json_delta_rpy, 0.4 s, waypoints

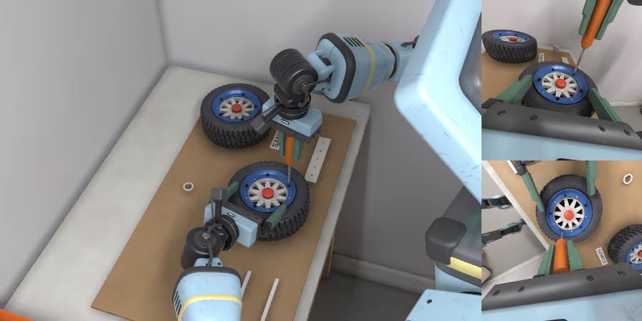R 513 -69 186, 0 1 -100, 100 4 0, 22. L 537 15 98, 10 -96 -27, -99 -10 0, 110. Base. Camera 43 627 1078, 45 -51 -74, -78 -63 -4

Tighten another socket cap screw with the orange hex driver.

{"right": {"position": {"x": 0.8, "y": 0.4, "z": 5.2}, "rotation": {"roll": -0.4, "pitch": -0.2, "yaw": 29.8}, "grip": 0.12}, "left": {"position": {"x": -0.6, "y": -0.1, "z": -5.0}, "rotation": {"roll": 0.6, "pitch": 0.5, "yaw": -0.1}}, "base": {"forward": -0.1, "left": -0.1, "turn_left": 0.0}}
